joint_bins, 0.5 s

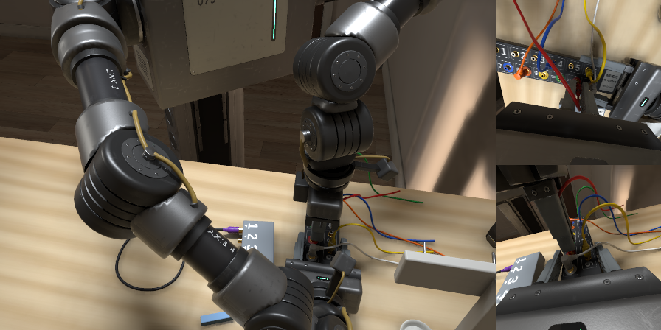R joints 85 9 -125 55 -14 92 -138, 500 -29 34, -77 59 -24, 61 79 0, 60. L joints 114 -9 -119 90 -57 24 62, 488 -34 64, 0 1 -100, 79 -61 -1, 11. Torso joints 601. Base. Camera 798 -320 586, -65 33 -68, 46 89 0

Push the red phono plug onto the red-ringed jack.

128 128 128 127 128 128 128 116 128 128 128 127 128 128 128 0 128 128 128 128
